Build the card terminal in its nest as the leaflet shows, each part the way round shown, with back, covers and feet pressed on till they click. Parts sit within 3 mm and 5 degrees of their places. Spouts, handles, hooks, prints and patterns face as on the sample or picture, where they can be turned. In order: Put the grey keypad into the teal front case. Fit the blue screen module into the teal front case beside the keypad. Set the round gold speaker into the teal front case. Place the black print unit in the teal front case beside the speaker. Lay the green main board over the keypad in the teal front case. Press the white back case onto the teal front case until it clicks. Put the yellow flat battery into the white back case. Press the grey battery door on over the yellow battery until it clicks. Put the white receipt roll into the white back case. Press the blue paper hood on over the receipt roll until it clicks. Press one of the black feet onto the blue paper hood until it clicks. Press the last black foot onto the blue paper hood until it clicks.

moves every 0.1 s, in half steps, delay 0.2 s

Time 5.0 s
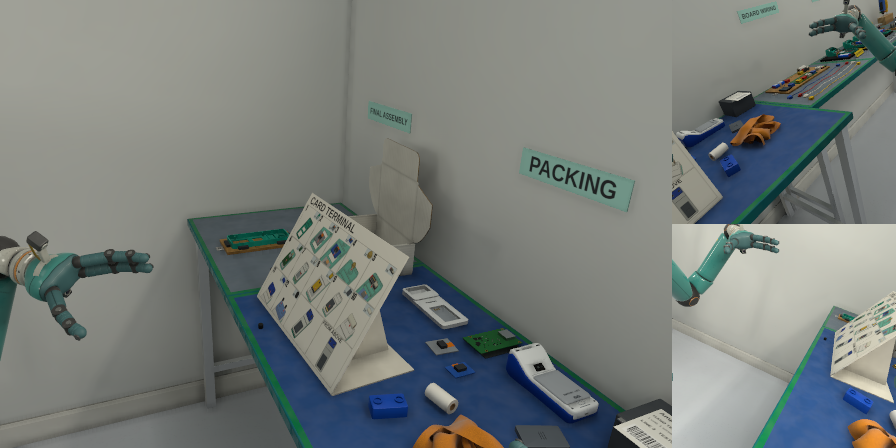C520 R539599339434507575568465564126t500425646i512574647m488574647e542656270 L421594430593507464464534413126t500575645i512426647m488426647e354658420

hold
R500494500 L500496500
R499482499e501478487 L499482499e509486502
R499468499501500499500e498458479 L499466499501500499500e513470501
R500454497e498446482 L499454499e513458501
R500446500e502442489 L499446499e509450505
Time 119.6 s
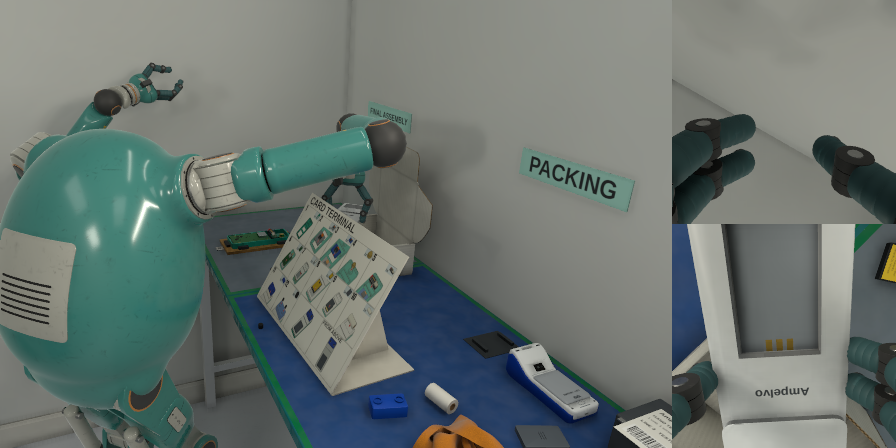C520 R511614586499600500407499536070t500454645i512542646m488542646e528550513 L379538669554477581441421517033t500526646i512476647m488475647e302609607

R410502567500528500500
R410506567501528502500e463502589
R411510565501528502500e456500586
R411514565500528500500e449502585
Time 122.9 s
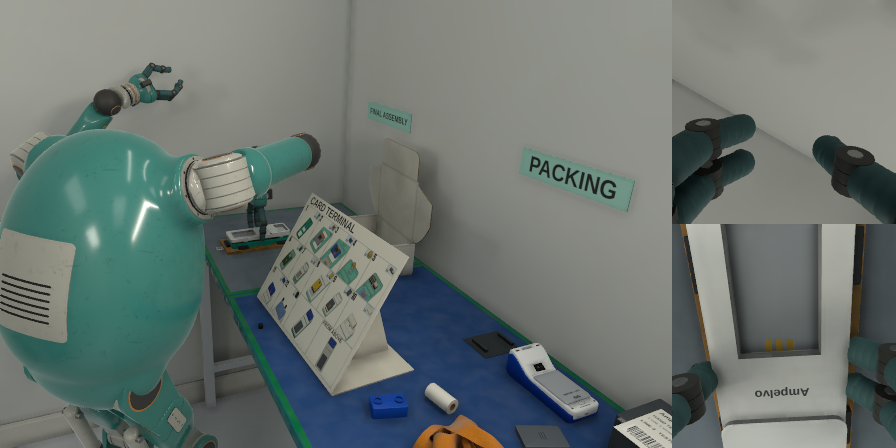C520 R447648638499600502460498591070t500454645i512542646m488541646e485571575 L379538668554477581441421517033t500526646i512476647m488475647e302609607

hold
hold
hold
R497506499t500529495i500477496m500478497
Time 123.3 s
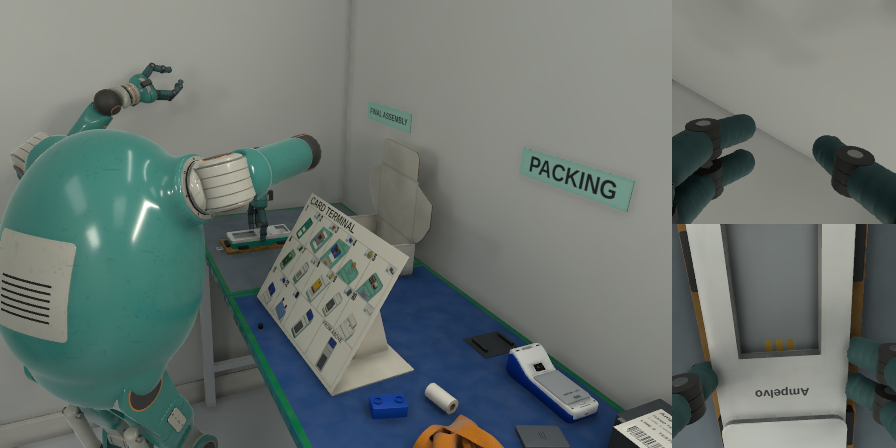C520 R447649638499600502460498592070t500454645i512542646m488542646e485571575 L379538669554477581441421517033t500526646i512476647m488475647e302609607

R497510499t500540490i500469493m500469494
R499514498t500541489i500468493m500468493
R499518498t500542488i500468492m500467493
R499522498
R499526498
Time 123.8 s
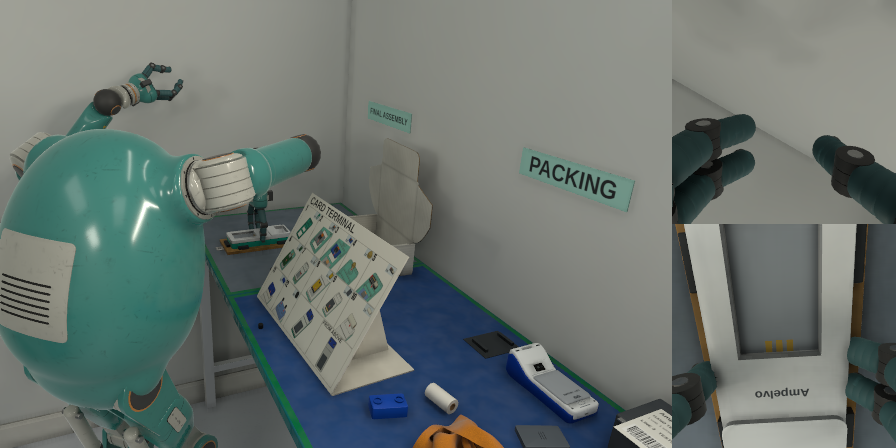C520 R447650638499600502460498592069t500455645i512541646m488541646e485572575 L379537668554477581441421517033t500526646i512476647m488475647e302609607

hold
hold
hold
hold
R499510498t500532493i500475496m500475496
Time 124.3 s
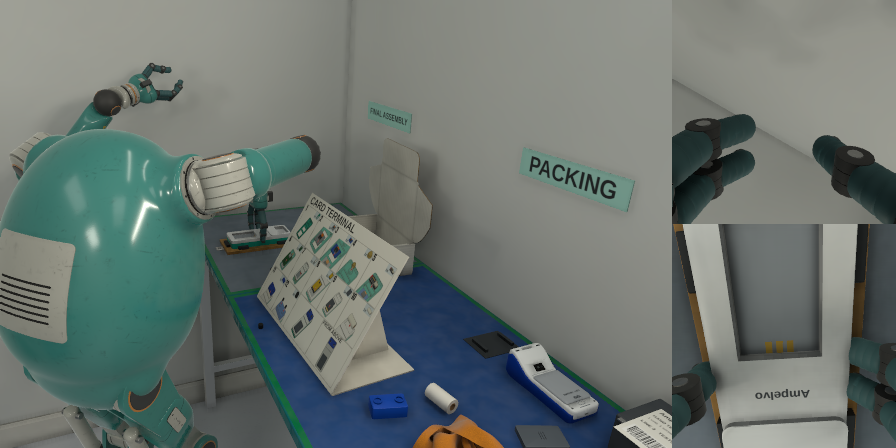C520 R447650638500600502460498592069t500455645i512541646m488541646e485572575 L379538668554477581441421517033t500526646i512476647m488475647e302609607

R499496498t500511500i500491500m500491500
R499490498t500499500i500501500m500501500
R497486499t500498500i500502500m500502500
R497474499t500497500i500502500m500502500
R500466500t500496500i500503500m500503500e500474500
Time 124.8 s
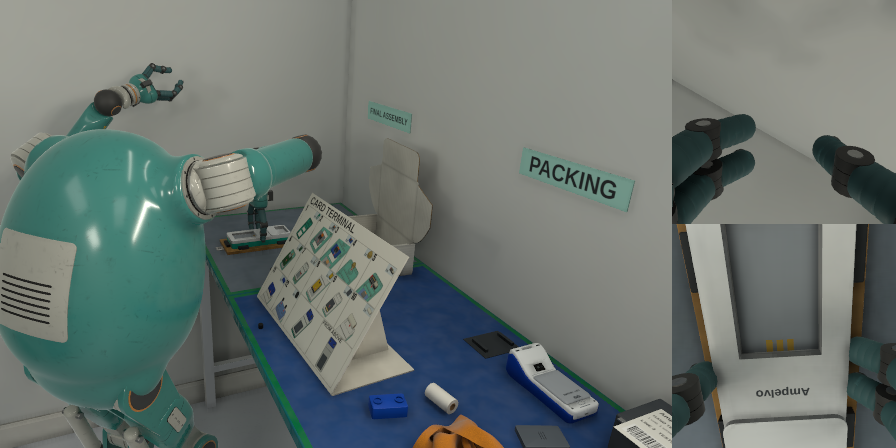C520 R447649638499600502460498592073t500453645i512543646m488543646e485572575 L379538669554477581441421517033t500526646i512476647m488475647e302609607

R503478501t500493500i500509500m500509500
R501494502t500495500i500508500m500508500
hold
hold
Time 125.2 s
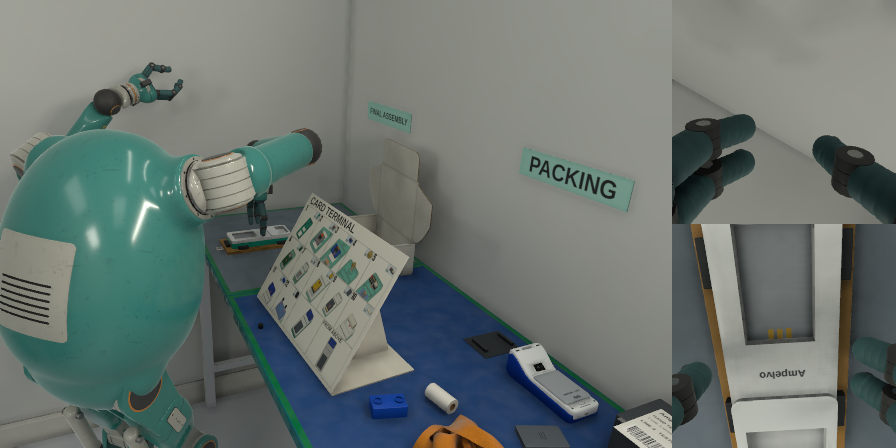C520 R447644638500600502460498592084t500448645i512549646m488549647e485568575 L379537668554477581441421517033t500526646i512476647m488475647e302609607

hold
Re492480502
Re484460505
Re477450505
Re473452505
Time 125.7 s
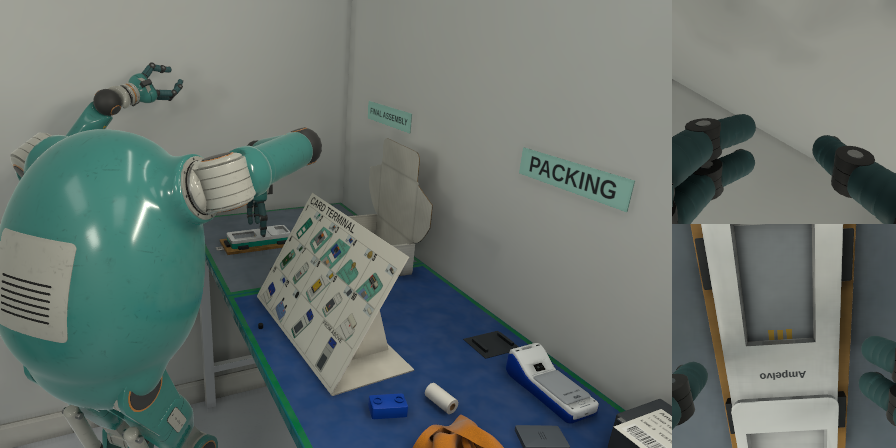C520 R447644638499600502460498592088t500446645i512552646m488552647e485566575 L379537669554477581441421517033t500526646i512476647m488475647e302609607

Re470454504
Re470460504
Re467462504
Re463464504
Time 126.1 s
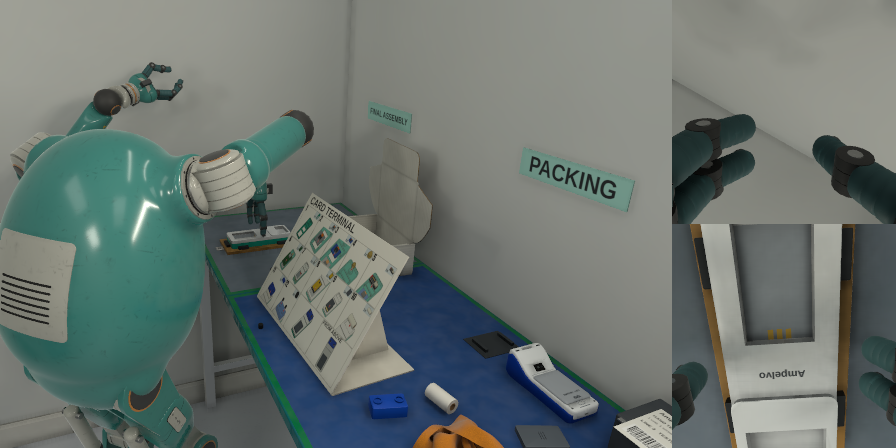C520 R447644638499600502460498592089t500446645i512552646m488552647e479556576 L379537668554477581441421517033t500526646i512476647m488475647e302609607

R500498500e462466503
R502500499e462472503
Re460476504
Re464482503
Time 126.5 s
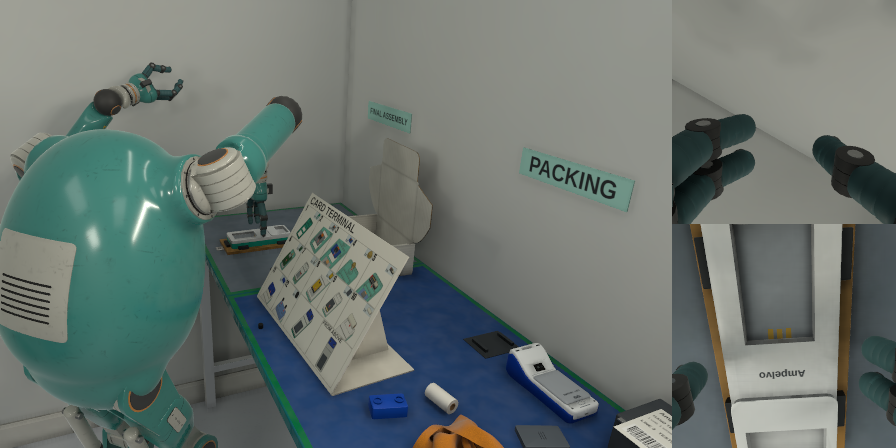C520 R447644638499600502461498592089t500446645i512552646m488552647e471548577 L379537669554477581441421517033t500526646i512476647m488475647e302609607

hold
hold
R500500500
hold
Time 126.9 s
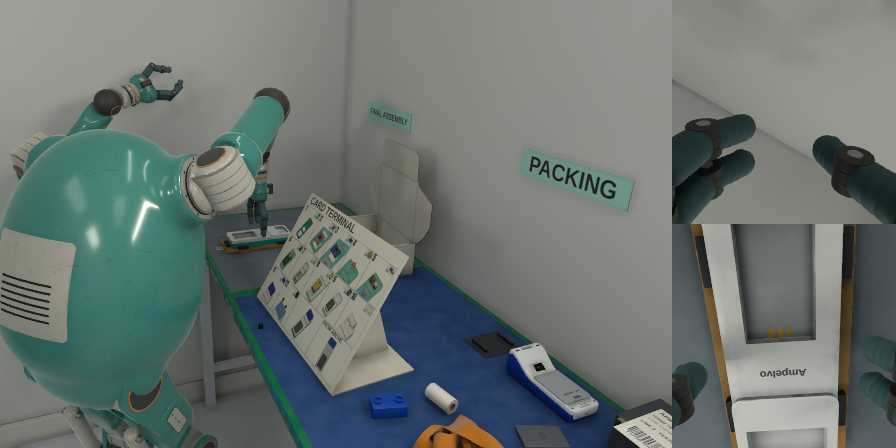C520 R447644638499600502460498592089t500446645i512552646m488552647e465544577 L379538669554477581441421517033t500526646i512476647m488475647e302609607

hold
R500498500t500506500i500498500m500498500
R502492496500498500500t500510500i500494500m500495500
R511478477500490500500t500505500i500498500m500498500e533476485
R523468453500482500500t500507500i500495500m500495500e563468473
R536474426498476501500t500511500i500491501m500491501e586462456
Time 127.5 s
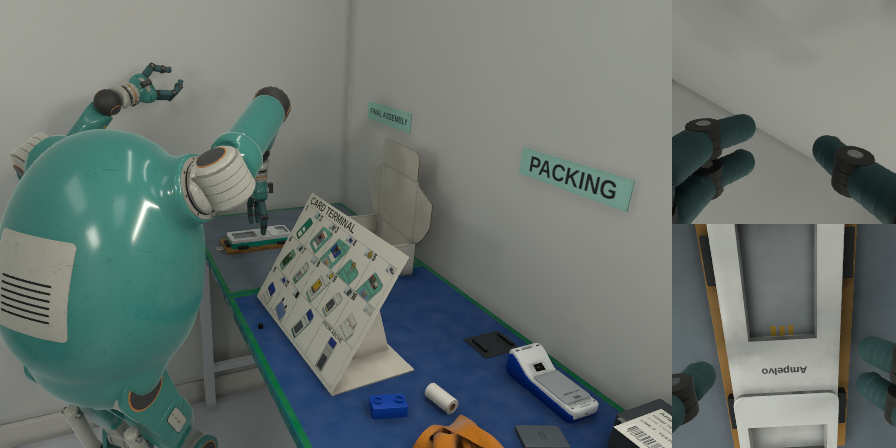C520 R447643637499600502459498591079t500453645i512549646m488550647e465543577 L379538669554477581441421517033t500526646i512476647m488475647e302609607

R547484408498472501500t500496500i500500501m500499500e598470446
R550500399498468501500i500503500m500502500e604486440
R550500401500468500500t500491500e594486435
R547508398498470501500e584492434
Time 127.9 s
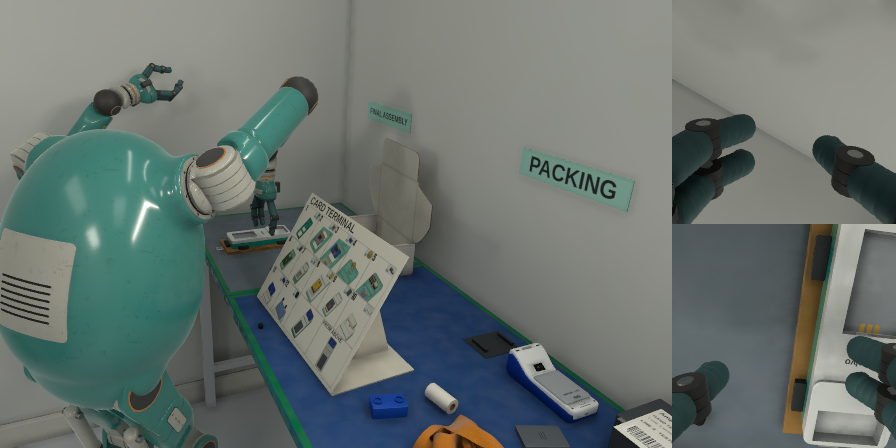C520 R456638620499600501443498582071t500456645i512545647m488545647e482536568 L379538669554477581441421517033t500526646i512476647m488475647e302609607

R547510398498470501500e583508432
R547512405498472501500m500501500e576514432
R542522415497474499500e565520438
R529532440499478498500e549530458
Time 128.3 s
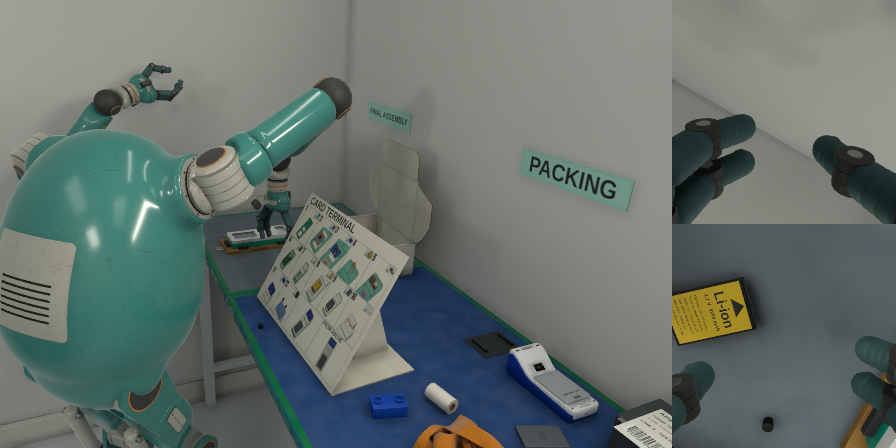C520 R466640599498600502425498567080t500451645i512549647m488548647e502535554 L379538669554477581441421517033t500526646i512476647m488475647e302609607

R516536464500484500500
R508526483498490501500
hold
R500500500
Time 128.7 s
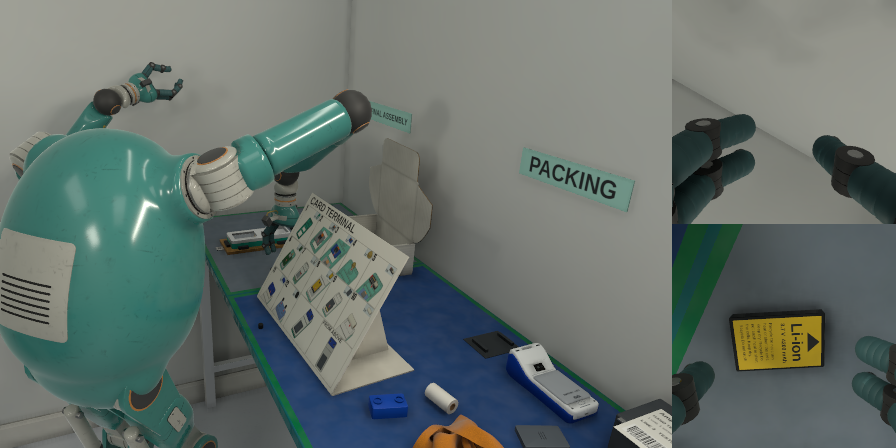C520 R472646587498600501417498555081t500450645i512549647m488548647e512540544 L379537668554477581441421517033t500526646i512476647m488475647e302609607

hold
R500502500
R501514502500502500500
R500528500499504498500
R500532500
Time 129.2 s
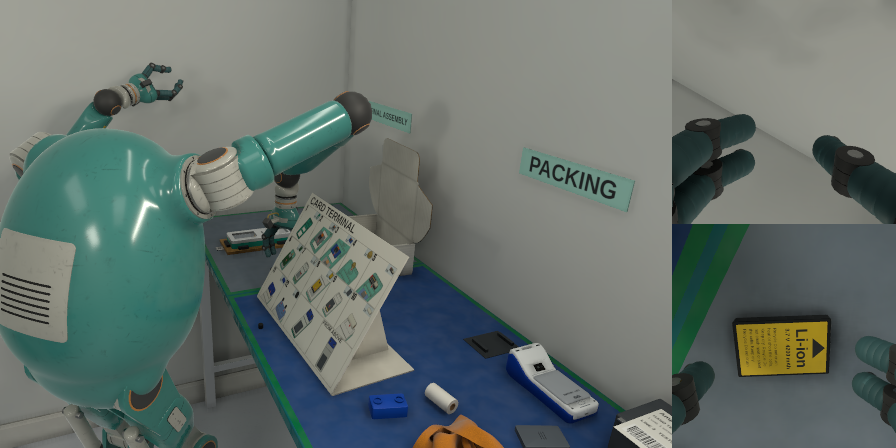C520 R472647587498600501416498554081t500450645i512549646m488548647e513541544 L379538669554477581441421517033t500526646i512476647m488475647e302609607

R500530500
R500524500
R500518500
hold
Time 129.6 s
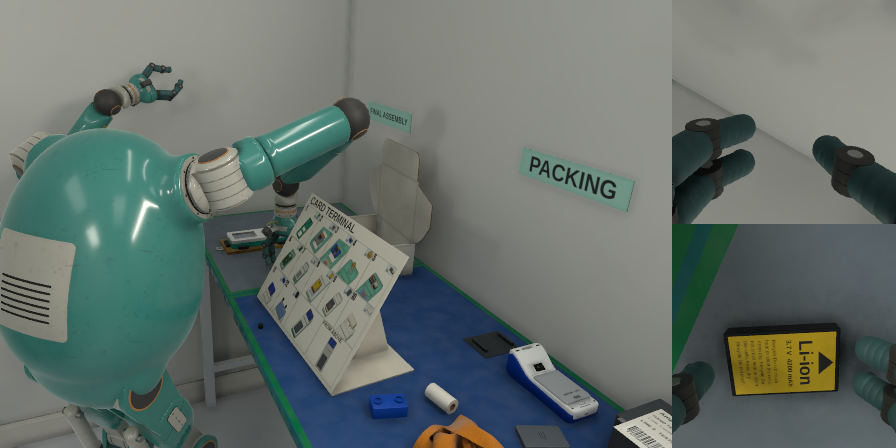C520 R472654587499600500417499556081t500450645i512549646m488548647e512545547 L379538669554477581441421517033t500526646i512476647m488475647e302609607

hold
R500500500
hold
Rt500504500i500496500m500496500
Rt500505500i500495500m500495500
Ri500495500
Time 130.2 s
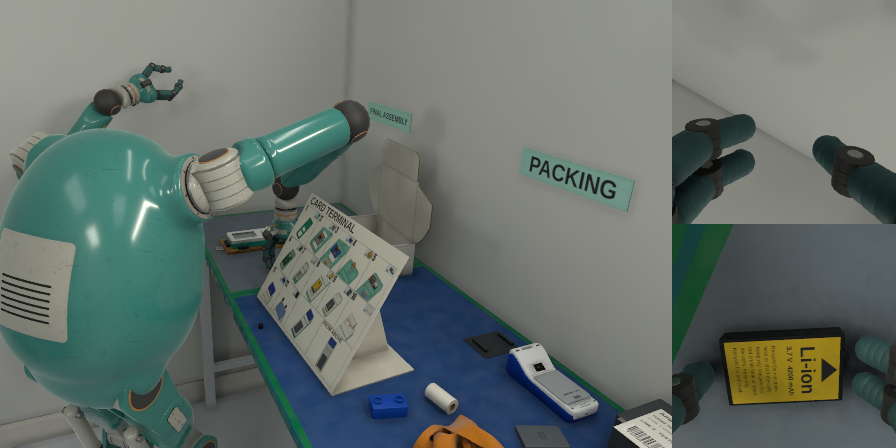C520 R472655587499600500417499556081t500450645i512549646m488548647e512546548 L379538669554477581441421517033t500526646i512476647m488475647e302609607

Rt500503500i500495500m500495500
Ri500495500m500495500
Rt500503500i500495500m500495500
Rt500505500i500495500m500495500
Rt500501500i500499500m500499500
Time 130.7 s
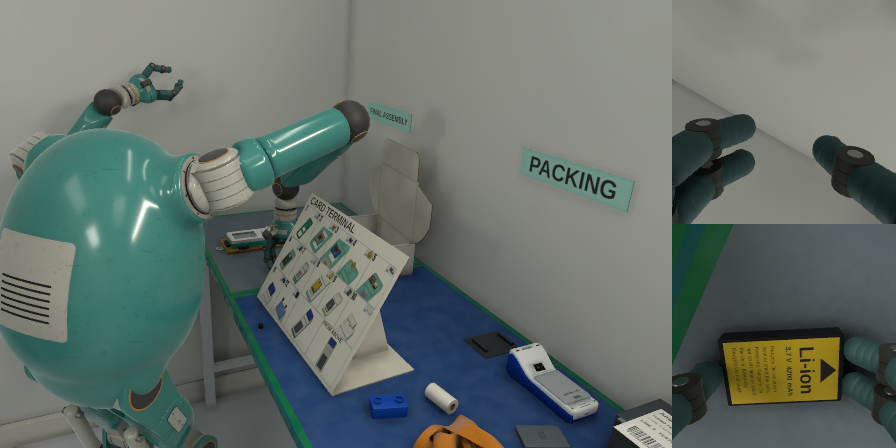C520 R472655587499600500417499556069t500456645i512541646m488541647e512546548 L379538669554477581441421517033t500526646i512476647m488475647e302609607

Rt500504500i500497500m500497500
Rt500507500i500495500m500495500
hold
Rt500508499i500494499m500494499
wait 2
R500494500
R500488500
R500480500
R500476500500502500500
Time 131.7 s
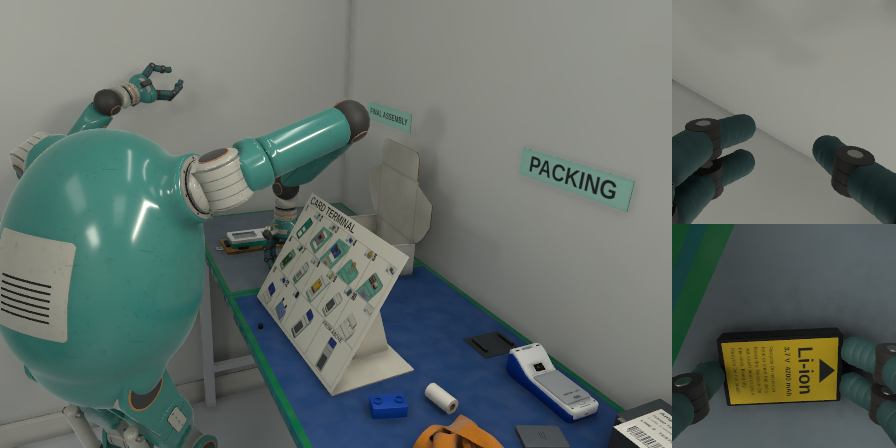C520 R472655587499600500417499556066t500457645i512540646m488540647e512546548 L379538669554477581441421517033t500526646i512476647m488475647e302609607

R498472501500512500500
R498470504500522500500e498478492
R495468508500530500500e494474494
R491466512500536500500
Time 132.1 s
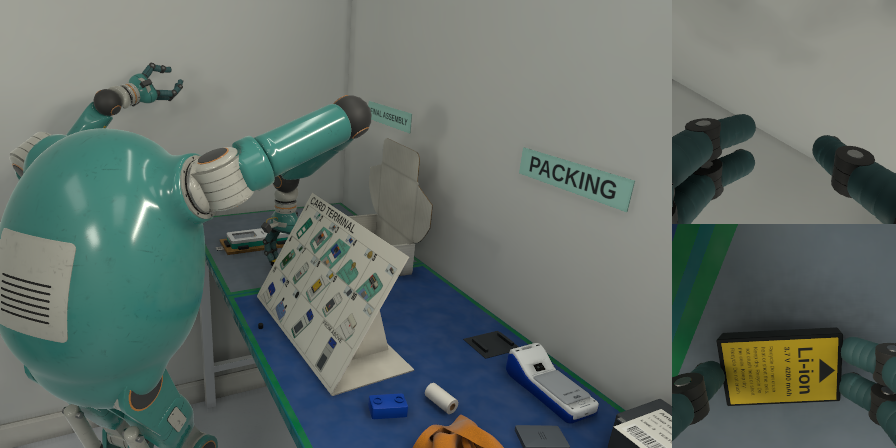C520 R472649587499600501420499561066t500457645i512540646m488540647e513543546 L379538669554477581441421517033t500526646i512476647m488475647e302609607

R485466521502538499500
R480478524500538500500
R477482528500538500500
R477484531500538500500
